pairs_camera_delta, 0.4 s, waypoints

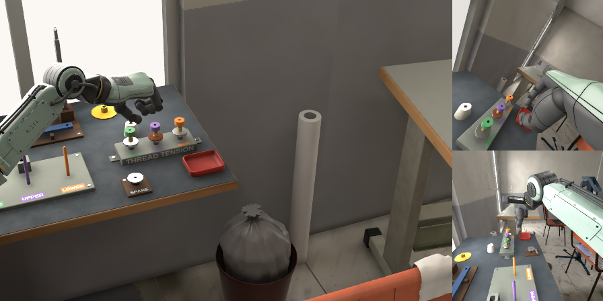R -192 -88 1785, 24 59 77, 83 -54 16, 9, tips 20 35 147, 21 74 148, 8 52 88, -13 48 79. Camera 1916, 1 -81 -58

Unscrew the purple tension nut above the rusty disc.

position x=-5 y=+0 z=+3 rotation rx=+0.1 ry=-0.7 rz=+0.1 grip=+12 thumb thumb_x=-1 thumb_y=-7 thumb_z=+2 index index_x=-2 index_y=+10 index_z=+2 middle middle_x=+0 middle_y=+0 middle_z=+1 ring ring_x=+0 ring_y=+0 ring_z=+1
